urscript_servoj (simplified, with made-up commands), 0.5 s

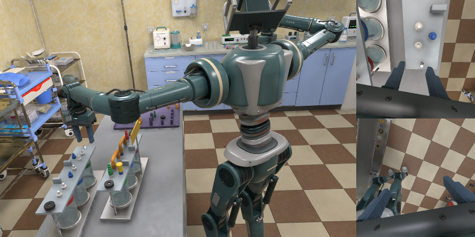R joints 31 107 -8 125 -64 101 -148, 281 -386 340, 0 0 -100, 0 -100 0, 110. L joints 73 100 -76 88 -87 87 -59, 308 618 194, 0 0 -100, 73 68 0, 44. Torso joints 485. Base. Camera -660 777 731, 75 -47 -46, -55 -83 -5
right: servoj([0.5362, 1.8622, -0.1313, 2.1867, -1.1160, 1.7544, -2.5812])
right: rq_move(0)
left: servoj([1.2768, 1.7458, -1.3295, 1.5348, -1.5153, 1.5235, -1.0276])
left: rq_move(153)
set_torso([0.485])
set_base([0.000, 0.000, 0.0000])

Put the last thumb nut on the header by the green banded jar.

left: servoj([1.2571, 1.5675, -1.2864, 1.6120, -1.5708, 1.5358, -0.3949])
